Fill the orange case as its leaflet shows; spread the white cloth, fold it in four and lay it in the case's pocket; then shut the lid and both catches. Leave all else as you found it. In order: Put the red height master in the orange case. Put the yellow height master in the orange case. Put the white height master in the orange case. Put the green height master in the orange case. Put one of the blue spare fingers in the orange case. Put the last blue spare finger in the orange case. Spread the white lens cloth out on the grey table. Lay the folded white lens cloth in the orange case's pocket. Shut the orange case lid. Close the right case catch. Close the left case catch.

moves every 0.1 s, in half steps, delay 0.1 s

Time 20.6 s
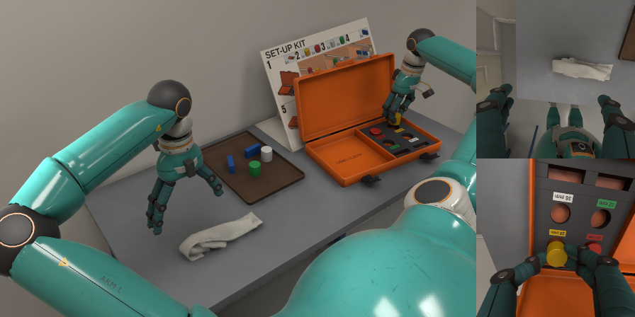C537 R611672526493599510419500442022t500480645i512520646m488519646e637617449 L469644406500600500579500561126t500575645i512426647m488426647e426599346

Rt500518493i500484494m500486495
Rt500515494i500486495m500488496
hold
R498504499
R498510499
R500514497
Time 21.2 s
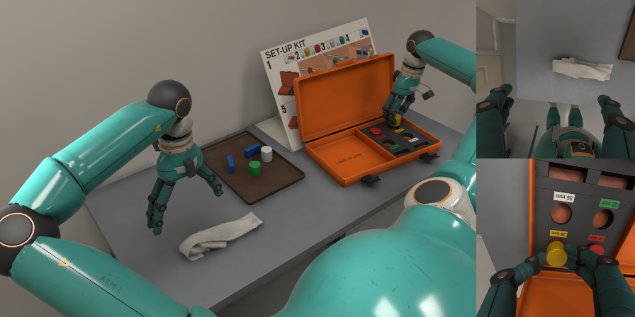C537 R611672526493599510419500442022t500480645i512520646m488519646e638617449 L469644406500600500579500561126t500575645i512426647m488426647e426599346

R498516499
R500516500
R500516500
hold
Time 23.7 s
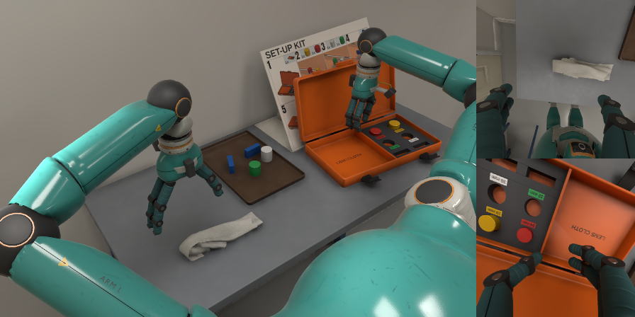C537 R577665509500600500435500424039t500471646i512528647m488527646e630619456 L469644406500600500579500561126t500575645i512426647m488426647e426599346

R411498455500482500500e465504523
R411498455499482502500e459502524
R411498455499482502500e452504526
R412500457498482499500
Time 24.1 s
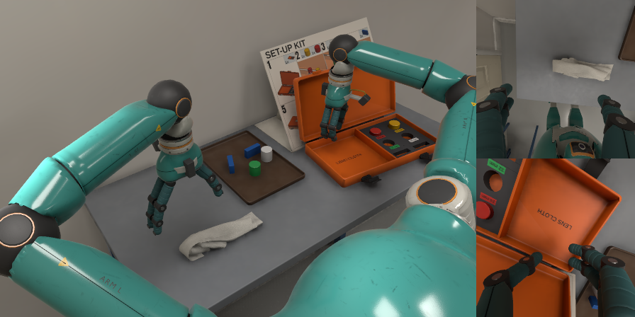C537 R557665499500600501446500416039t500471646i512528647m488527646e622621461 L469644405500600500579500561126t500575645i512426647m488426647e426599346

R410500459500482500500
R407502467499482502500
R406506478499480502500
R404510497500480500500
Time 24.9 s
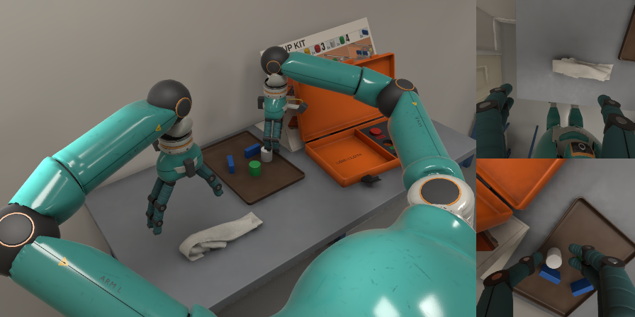C537 R516668496501600499472500404039t500471646i512528647m488527646e587626472 L469644406500600500579500561126t500575645i512426647m488426647e426598346

R486506509
hold
hold
hold
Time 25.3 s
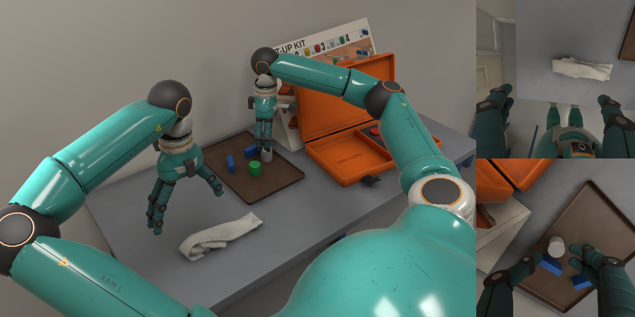C537 R512669498500600500475500403039t500471646i512528647m488527646e580627472 L469644405500600500580500561126t500575645i512426647m488426647e426598346

hold
R501508498500480500500t500503499i500497499m500499500
R501518498500464500500t500510498i500492498m500493499
R500530500500476500500t500504499i500497499m500497500
R500536500500492500500t500510497i500492498m500492498
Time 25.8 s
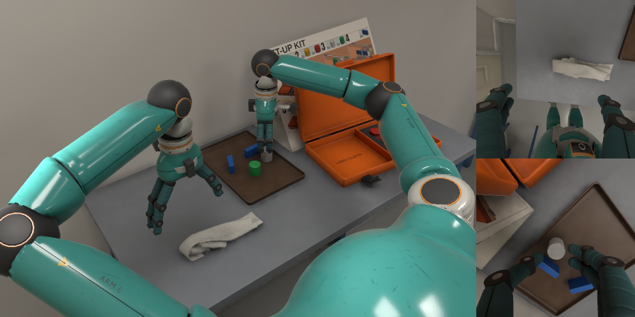C537 R513671498500600500489500401033t500475645i512525646m488526646e581628472 L469644405500600500579500561126t500575645i512426647m488426647e426598346

R500526500t500502501i500497501m500497501
Rt500497502i500501501m500497501
Rt500506498i500495499m500495499
Rt500519492i500486495m500486495
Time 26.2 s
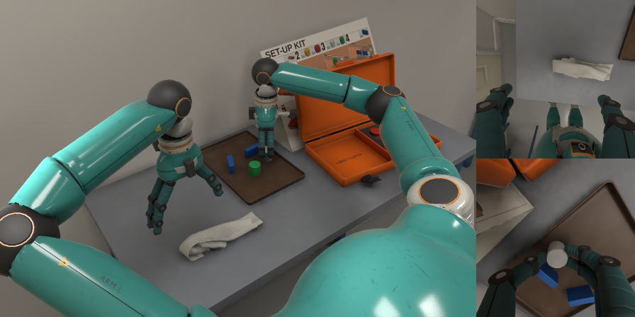C537 R513676498500600500492500400027t500478645i512522646m488522647e581630472 L469644405500600500579500561126t500575645i512426647m488426647e426598346

Rt500524489i500483493m500483493
Rt500517493i500487496m500487495
Rt500518493i500485495m500484495
Rt500519492i500484495m500484494
Rt500520492m500483494
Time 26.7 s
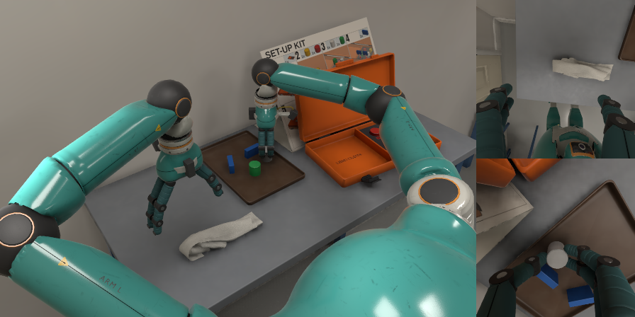C537 R513677498500600500492500400022t500481644i512520646m488520646e581630472 L469644406500600500579500561126t500575645i512426647m488426647e426598346

hold
R501492498t500521491i500483494
R507458498i500482494m500482494
R519424495502502501500t500522490i500482493m500481493
R551430489500506500500i500481493
R583458483500508500500t500524489i500480492m500480492e582472492
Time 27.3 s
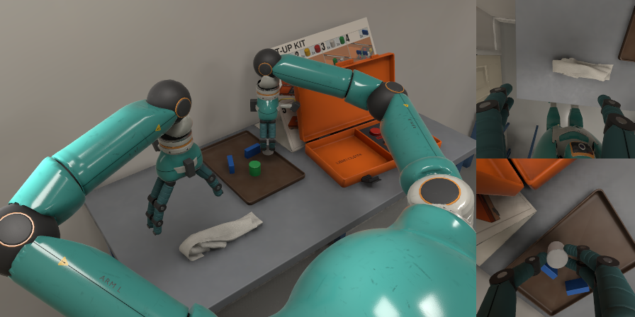C537 R514668497500600500492500400022t500481644i512520646m488520646e583627472 L469644406500600500579500561126t500575645i512426647m488426647e426598346

R599482480500510500500t500526488i500479492m500478491
R603492478498510499500
R602496482497508500500i500478491
R602498492497508500500
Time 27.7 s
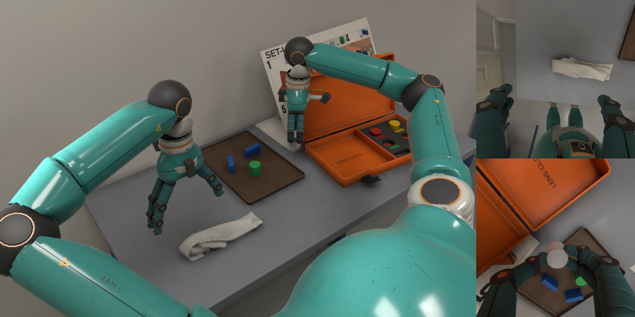C537 R535662493500600501485501401021t500481644i512520646m488520646e603622469 L469644406500600500580500561126t500575645i512426647m488426647e426599346

R602500505498510499500
R601502517500510500500
R599502525500510500500
R598502530498510499500
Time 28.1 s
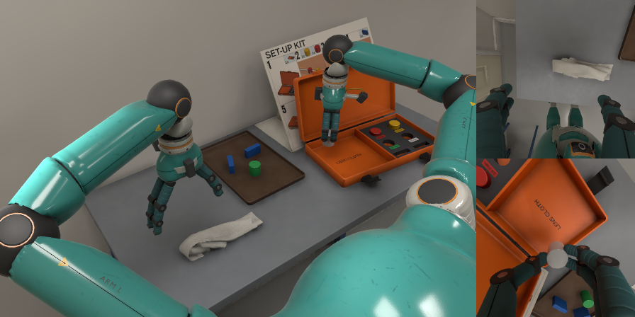C537 R557662493499600500478500402021t500481644i512520646m488520646e623620461 L469644406500600500579500561126t500575645i512426647m488426647e426599346

R598502533498510499500
R597502534500510500500
R597504534501510498500
R597504534501510498500
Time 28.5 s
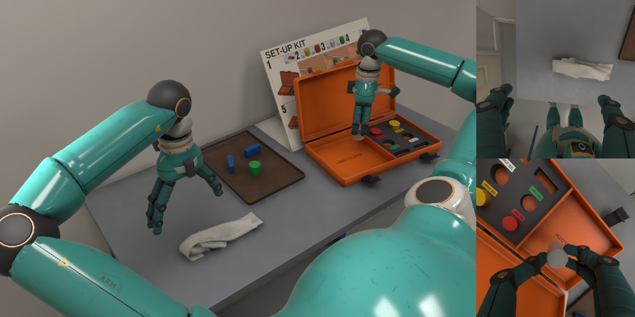C537 R579662500499600500470500405021t500481644i512520646m488520646e635617451 L469644406500600500579500561126t500575645i512426647m488426647e426599346

R597502534500510500500
R597502534500510500500
R596506533501510498500
R590512531501508498500e513502487
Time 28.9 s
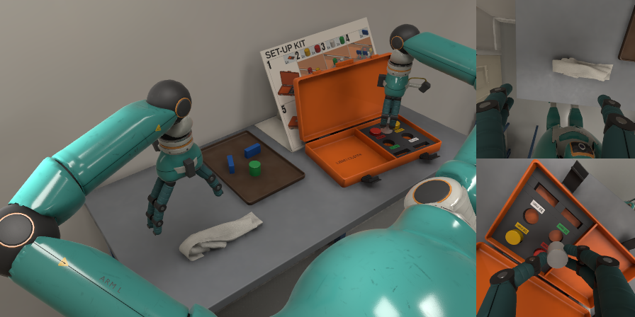C537 R601663508499600500463499407021t500481644i512520646m488520646e640614445 L469644406500600500579500561126t500575645i512426647m488426647e426599346

R567528524500506500500
R543540516
R522530507
hold
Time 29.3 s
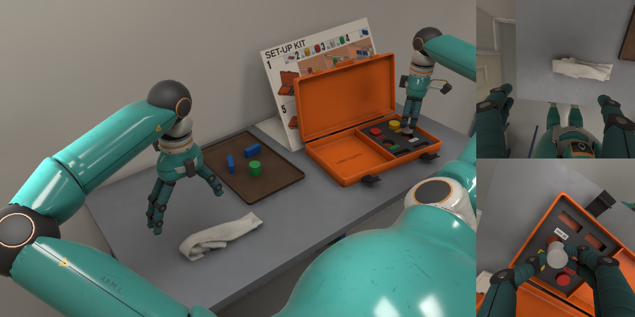C537 R617669513499600499459499409021t500481644i512520646m488520646e642614443 L469644406500600500579500561126t500575645i512426647m488426647e426599346

hold
hold
R500502500502500504500
R501504498502500507500
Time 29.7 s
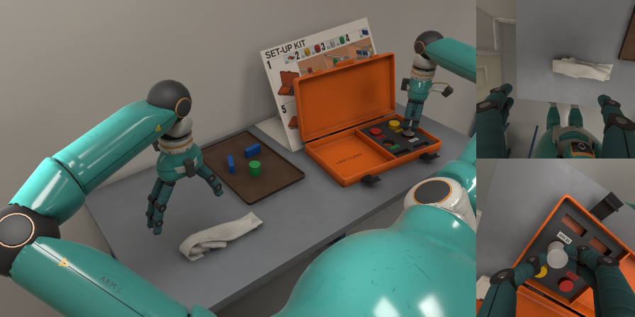C537 R618670513500600500459500409021t500481644i512520646m488520646e642614443 L469644406500600500579500561126t500575645i512426647m488426647e426599346

R501510498
R500516500
R500520500
R500518500
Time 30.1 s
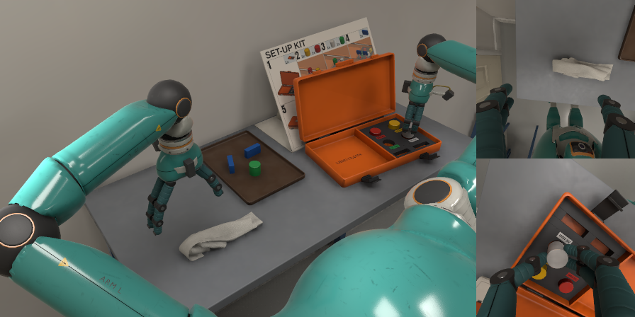C537 R618672513497600501459499409021t500481644i512520646m488520646e643614441 L469644406500600500579500561126t500575645i512426647m488426647e426599346

R500510500
R500504500
hold
hold
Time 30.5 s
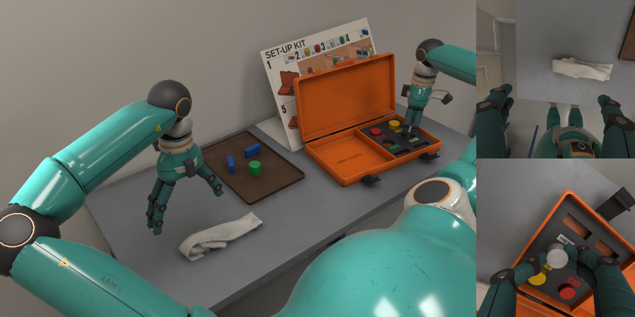C537 R618675513497600501459499409021t500481644i512520646m488520646e643614442 L469644406500600500579500561126t500575645i512426647m488426647e426599346

Rt500519492i500483494m500483494
Rt500507498i500494498m500494498
Rt500499500i500501500m500501500
Rt500498500i500502500m500502500
Ri500502500m500502500
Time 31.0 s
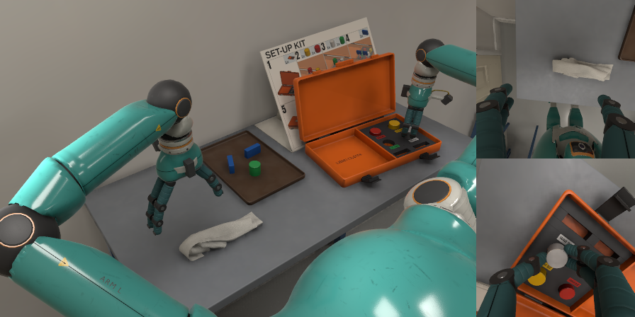C537 R618675513497600501459499409024t500479645i512521646m488521646e643614442 L469644406500600500579500561126t500575645i512426647m488426647e426599346

hold
R500496500
R500478500
R494458498t500497500i500503500m500504500
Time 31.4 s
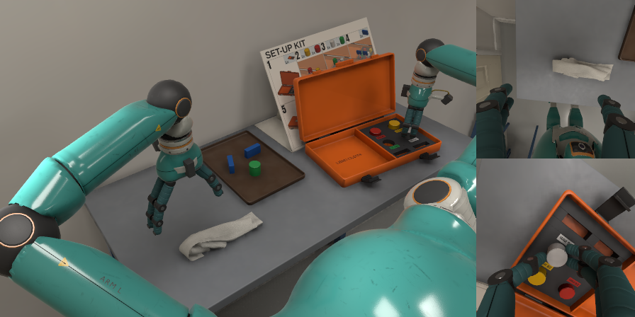C537 R618675513497600501459499409028t500478644i512523646m488523646e643614441 L469644406500600500579500561126t500575645i512426647m488426647e426599346

R459454488500500497500t500495500i500504500
R420464479498500493500t500495500i500504500m500504500
R401480475t500496501
R398490472i500502501
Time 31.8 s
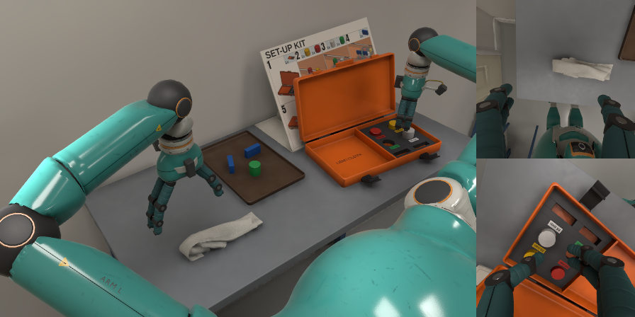C537 R609666510499600500459500409035t500474644i512526646m488526646e642614443 L469644405500600500579500561126t500575645i512426647m488426647e426599346

R398496469
R396498471m500501500
R398500472
R398500472
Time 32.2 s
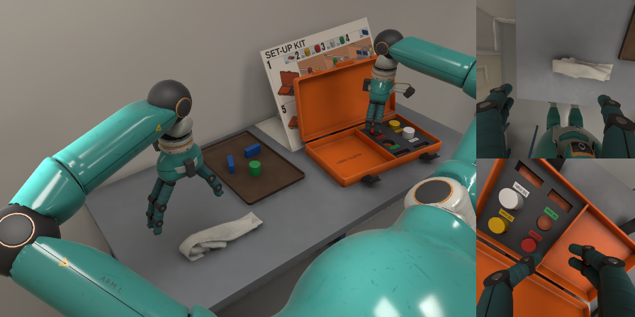C537 R586665504500600500459500409039t500471645i512528647m488527646e636616450 L469644405500600500579500561126t500575645i512426647m488426647e426599346

R396500471
R398502472e443512542
R398504472e437510540
R398504472500500500500e430512539
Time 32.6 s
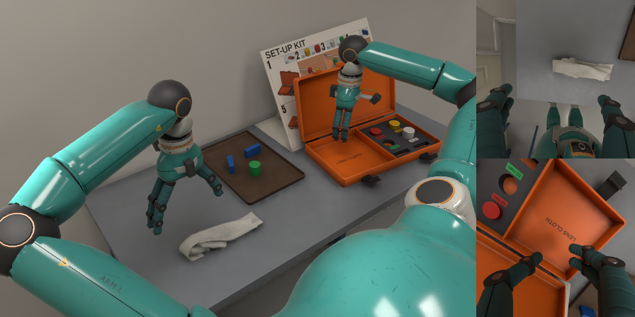C537 R563665498500600500459500409039t500471645i512528647m488528646e625620459 L469644406500600500579500561126t500575645i512426647m488426647e426599346

R398506472
R398506472
R398508472
R398508472
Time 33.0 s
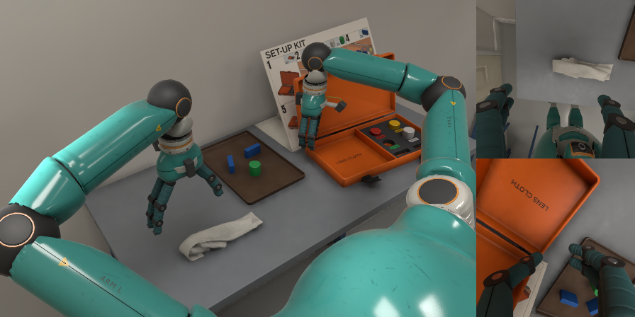C537 R540666492500600500459500409039t500471645i512528647m488528646e608623467 L469644406500600500579500561126t500575645i512426647m488426647e426599346

R398508472
R399508473e410502509
R398508472
R405508473
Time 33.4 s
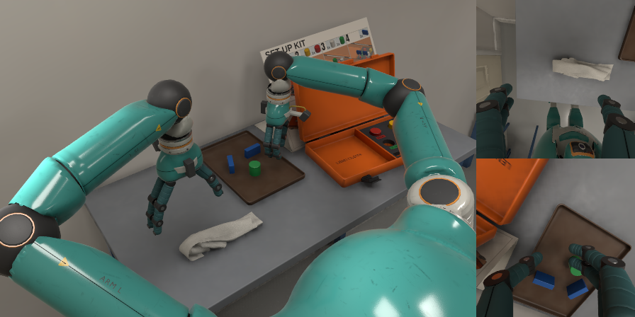C537 R517668486500600500459500409039t500471645i512528647m488528646e588626471 L469644406500600500579500561126t500575645i512426647m488426647e426599346

R442506483
hold
hold
R502500501
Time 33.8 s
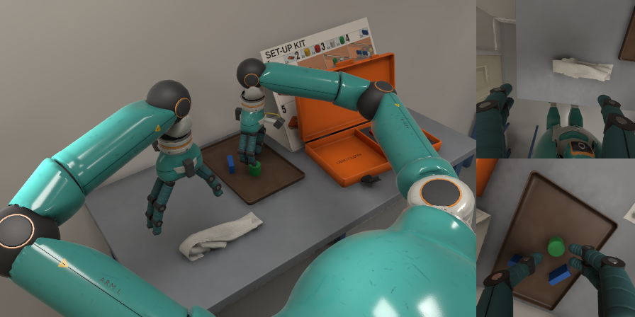C537 R504669482500600500459500409039t500471645i512528647m488528646e576626471 L468644406500600500579500561126t500575645i512426647m488426647e426599346

R500502500t500502500i500497500m500497500
R500518500t500506499i500495499m500496500
R500534500t500502500i500498500m500498500
R500538500
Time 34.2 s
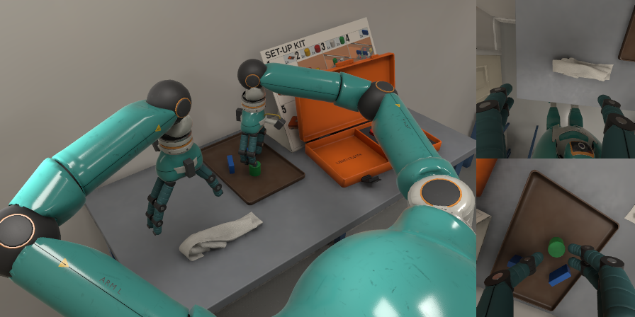C537 R504671482500600501459500409035t500474645i512526647m488526646e576627471 L469644405500600500579500561126t500575645i512426647m488426647e426599346

R500530500
R500518500
Rt500499500
hold
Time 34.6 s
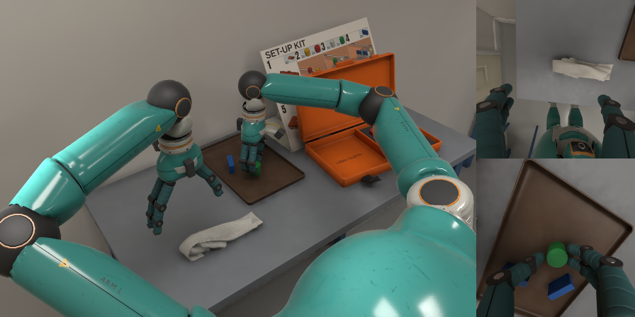C537 R504677483500600501459500409034t500474645i512525647m488525646e577630472 L469644406500600500579500561126t500575645i512426647m488426647e426599346

Rt500504500i500495500m500497500
Rm500496500
Rt500505500i500494500m500496500
Rt500504500m500496500
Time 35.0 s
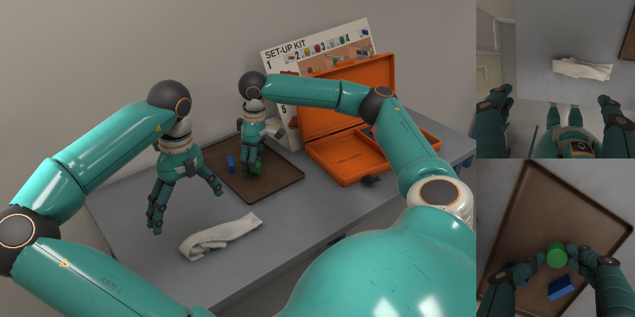C537 R504677482500600501459500409028t500477645i512522647m488523646e577630472 L469644406500600500579500561126t500575645i512426647m488426647e426599346

Rt500501500i500499499m500501500
Rt500511496i500490497m500493498
Rt500522490i500482493m500484494
Rt500527487i500477491m500479492
Rt500525488
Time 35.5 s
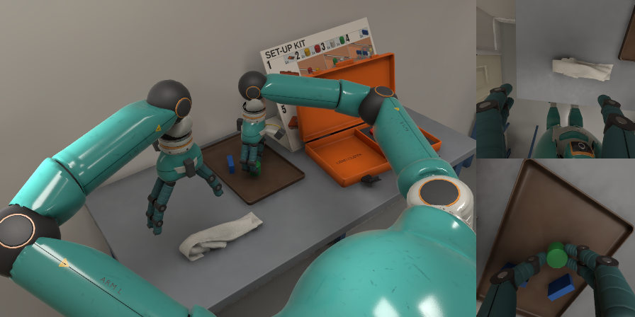C537 R504677483500600501459500409023t500480645i512520647m488520646e577630472 L469644406500600500579500561126t500575645i512426647m488426647e426599346

Rt500525488i500477491
hold
Ri500478491
hold
R501492498
R507456500
R521422506
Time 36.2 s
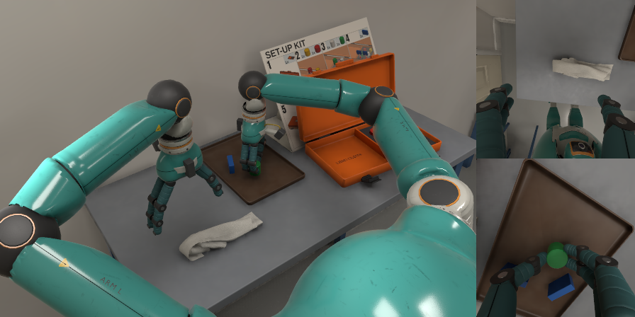C537 R504677482500600501459500409022t500481644i512520646m488520646e577630472 L469644406500600500579500561126t500575645i512426647m488426647e426599346

R553430513e545464497
R584458519
R600482524
R605496525
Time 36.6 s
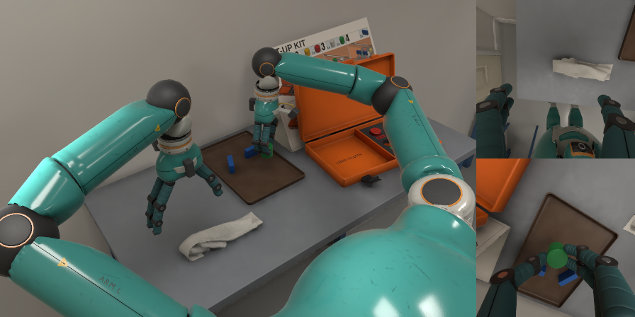C537 R515663485499600501459501409022t500481644i512520646m488520646e586624471 L469644405500600500579500561126t500575645i512426647m488426647e426598346

R602498525
R602498525
R603498524
R605500525t500524489m500481493
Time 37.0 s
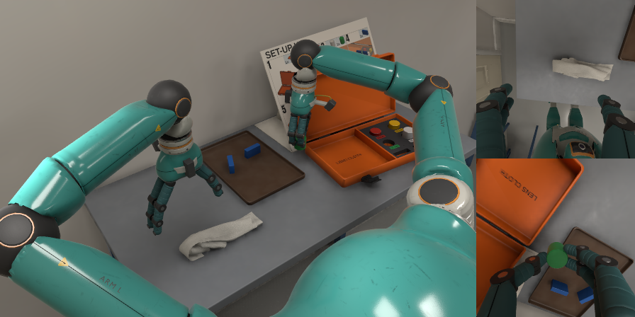C537 R541662491500600501459500409022t500481644i512520646m488520646e612622466 L469644406500600500579500561126t500575645i512426647m488426647e426599346

R602500525
R602502525
R602502525
R602502525
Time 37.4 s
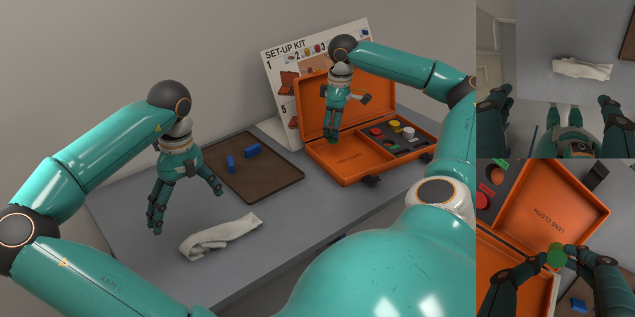C537 R561663496500600500459500409022t500481644i512520646m488520646e625620459 L469644406500600500579500561126t500575645i512426647m488426647e426599346

R603504526
R603506526
R602508525
R596512523
